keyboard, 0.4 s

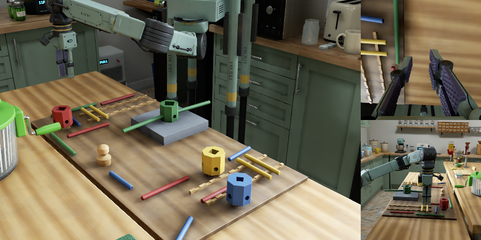R -405 484 1436, 0 100 0, -68 0 74, 30. Base. Camera 621, 0 43 90, 100 1 0

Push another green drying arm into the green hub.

> d17 f55 s59 e4
